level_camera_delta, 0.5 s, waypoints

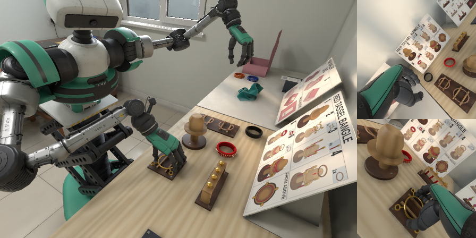R -9 481 476, 1 100 0, 97 0 -26, 65, tips 15 7 125, 21 87 126, 4 86 125, -12 83 122, -28 85 109. L 248 222 788, 0 100 0, -63 0 78, 23, tips 15 -28 124, 21 -66 125, 4 -66 125, -12 -67 122, -27 -69 109. Base. Camera 503, 3 55 84, 100 -6 0

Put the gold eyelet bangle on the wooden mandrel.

R501474501500504500483t500510500i500494500m500496500r500499500l500498500 Lt500500499i500500500m500500500r500499500l500499500
